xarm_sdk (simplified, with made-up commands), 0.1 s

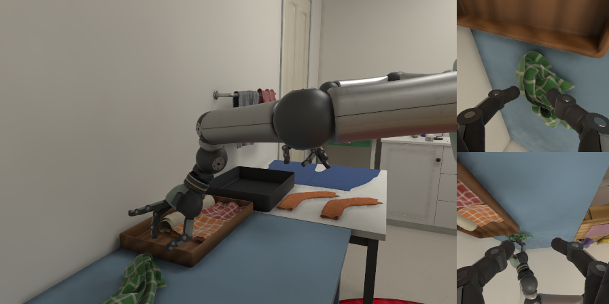R 541 -166 216, 11 69 -71, -99 17 1, 43, tips 0 -31 145, 23 101 131, 0 30 147, -23 103 129. L 750 286 90, 43 31 -85, -90 6 -43, 31, tips 0 25 145, 23 -103 129, 0 -23 147, -23 -100 131. Camera 283 869 448, 43 -88 -19, -90 -44 0
right.set_servo_cartesian([540.9, -166.2, 216.1, 179.4, 44.7, -100.2])
right.set_gripper_position(291)
right.move_thumb(0.0, -31.0, 145.2)
right.move_index(23.0, 101.1, 130.6)
right.move_middle(0.0, 29.9, 146.9)
right.move_ring(-23.0, 103.1, 128.6)
left.set_servo_cartesian([750.5, 286.3, 90.4, -153.2, 18.0, -85.2])
left.set_gripper_position(207)
left.move_thumb(0.0, 25.0, 145.1)
left.move_index(23.0, -102.7, 128.8)
left.move_middle(0.0, -23.3, 146.7)
left.move_ring(-23.0, -100.4, 131.1)

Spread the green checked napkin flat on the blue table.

right.set_servo_cartesian([540.9, -166.5, 216.2, 179.4, 44.7, -100.2])
right.set_gripper_position(296)
right.move_thumb(0.0, -31.4, 145.3)
right.move_index(23.0, 102.7, 129.1)
right.move_middle(0.0, 29.5, 146.8)
right.move_ring(-23.0, 103.6, 128.9)
left.set_servo_cartesian([762.9, 273.2, 84.1, -151.5, 22.1, -83.6])
left.set_gripper_position(205)
left.move_thumb(0.0, 24.7, 145.1)
left.move_index(23.0, -101.8, 129.4)
left.move_middle(0.0, -23.4, 146.6)
left.move_ring(-23.0, -103.1, 128.5)
